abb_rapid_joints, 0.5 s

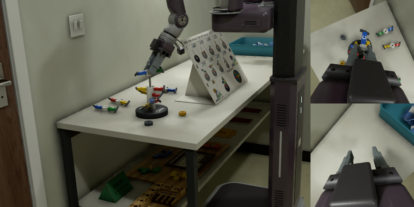R joints 69 26 44 101 -37 -29 9, 275 -558 1004, 46 -37 -80, -63 -78 0, 60. L joints 35 12 68 108 15 -45 3, 296 404 979, 35 48 -81, 80 -60 -1, 30. Torso joints 860. Base. Camera -517 1851 1350, 46 -84 -29, -88 -47 -6
T_ROB_R: MoveAbsJ [68.6,26.1,44.3,100.8,-37.0,-29.1,8.8], vmax, fine, tool0;
T_ROB_R: g_MoveTo 59.7;
T_ROB_L: MoveAbsJ [35.0,12.3,67.9,108.3,15.4,-44.6,3.4], vmax, fine, tool0;
T_ROB_L: g_MoveTo 29.6;
Set_torso [860.4];
Set_base [0.0,0.0,0.0];

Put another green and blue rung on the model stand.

T_ROB_R: MoveAbsJ [68.6,27.0,43.3,101.3,-36.6,-29.4,8.3], vmax, fine, tool0;
T_ROB_L: MoveAbsJ [35.0,23.2,72.3,97.7,14.1,-49.3,5.2], vmax, fine, tool0;
T_ROB_L: g_MoveTo 19.8;
Set_torso [861.6];
Set_base [-0.2,0.1,0.0];
